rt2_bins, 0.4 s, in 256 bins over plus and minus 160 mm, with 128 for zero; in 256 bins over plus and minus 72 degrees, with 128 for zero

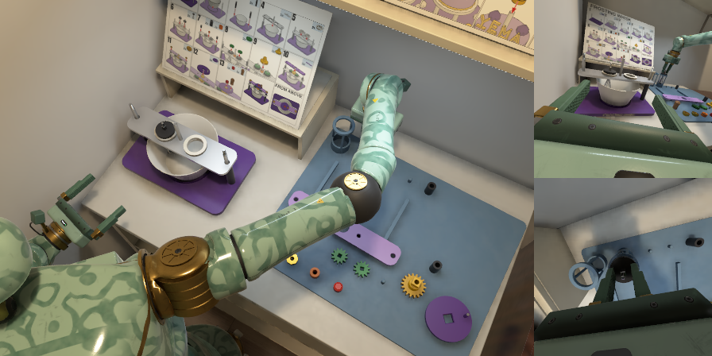R 357 -732 960, 9 -10 -99, -77 -64 0, 28. L 391 -64 979, 48 -88 4, -88 -48 -1, 110. Base. Camera -190 -333 2025, 43 -9 -90, -29 -96 -4

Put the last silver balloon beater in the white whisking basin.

0 128 128 128 128 128 129 255 128 128 128 128 128 128 0 128 128 128
